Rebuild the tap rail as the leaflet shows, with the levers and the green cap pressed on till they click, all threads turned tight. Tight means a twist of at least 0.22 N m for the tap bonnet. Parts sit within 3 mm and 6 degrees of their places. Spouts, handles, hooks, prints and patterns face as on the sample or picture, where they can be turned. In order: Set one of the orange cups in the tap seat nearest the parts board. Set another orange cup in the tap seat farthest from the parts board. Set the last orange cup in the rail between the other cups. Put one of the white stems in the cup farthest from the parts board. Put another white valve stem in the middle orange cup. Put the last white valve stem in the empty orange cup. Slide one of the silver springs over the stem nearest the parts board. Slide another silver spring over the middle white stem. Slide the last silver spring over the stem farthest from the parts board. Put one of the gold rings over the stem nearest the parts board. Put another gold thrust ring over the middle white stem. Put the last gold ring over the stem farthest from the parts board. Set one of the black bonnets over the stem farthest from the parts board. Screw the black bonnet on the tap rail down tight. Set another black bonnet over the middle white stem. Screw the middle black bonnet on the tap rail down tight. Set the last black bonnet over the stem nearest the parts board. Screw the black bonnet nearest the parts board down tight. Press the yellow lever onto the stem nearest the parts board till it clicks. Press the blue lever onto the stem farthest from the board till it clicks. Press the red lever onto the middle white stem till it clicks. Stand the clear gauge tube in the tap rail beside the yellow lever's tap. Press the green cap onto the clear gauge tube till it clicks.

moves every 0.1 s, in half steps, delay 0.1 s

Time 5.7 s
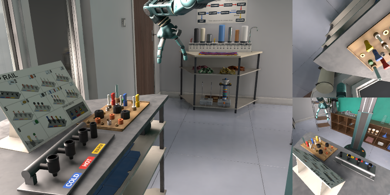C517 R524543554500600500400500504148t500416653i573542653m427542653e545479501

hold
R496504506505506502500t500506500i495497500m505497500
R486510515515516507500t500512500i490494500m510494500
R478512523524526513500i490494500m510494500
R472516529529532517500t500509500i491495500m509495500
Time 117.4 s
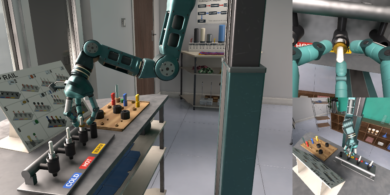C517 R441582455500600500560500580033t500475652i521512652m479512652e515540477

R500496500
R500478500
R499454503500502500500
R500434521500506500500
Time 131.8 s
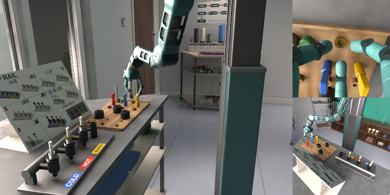C517 R479598583500600500573500432033t500476653i521512653m479512653e518535511

R497526499
R499528498
R500524500
R500516500
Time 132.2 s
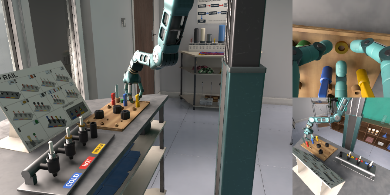C517 R478603583500600500574500432033t500476653i521512653m479512653e517534512

hold
hold
hold
Rt500506500i495497500m505497500
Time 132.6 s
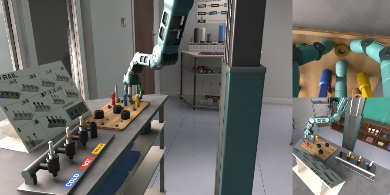C517 R478604583500600500574500432033t500476653i521512653m479512653e517534512

hold
Rt500506500
Rt500506500i495497500m505497500
Rt500506500i495497500m505497500
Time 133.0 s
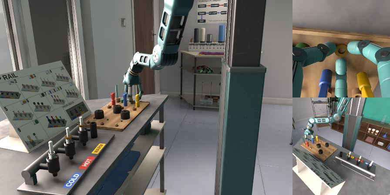C517 R478604583500600500574500432020t500483653i516509653m484509653e517534512

Rt500506500i495497500m505497500
Rt500501500i499500500m505497500
Rt500504498i494497497m505497497
Rt500506496i491495495m507496495
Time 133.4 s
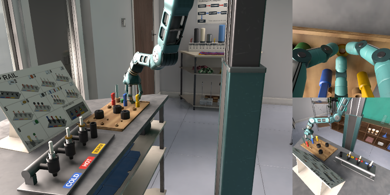C517 R478604583500600500574500432014t500486653i515508653m487507653e517534512

hold
R500498500t500505498i493496497m506497497
R500486500t500505498i492496496m507496496
R499466498500498500500t500506498i491495496m508495496
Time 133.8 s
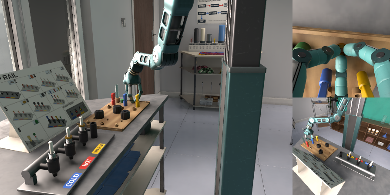C517 R478603583500600500574500432008t500489651i512507652m489506651e518534512

R499448494500492500500i490494495m509495495
R497436481500484500500t500507497i489494494m510494495
R489428463500480500500t500508496i488493493m511493494
R483430441500478500500t500509495i487493492m512493493
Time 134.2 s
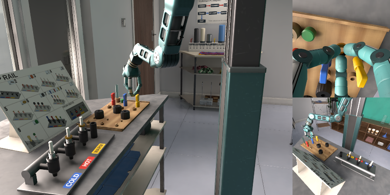C517 R477589579500600500580500440008t500490652i511507652m489506652e519536508

R478444419500476500500
R472460404497474499500
R470474396497474499500
R471484393498474501500
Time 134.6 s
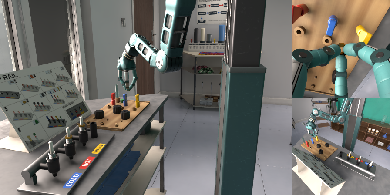C517 R472579559500600501590500456008t500490652i511507652m489506652e521539497

R471488393498474501500
R470488396499474498500
R470488396499474498500
R470488396498474501500
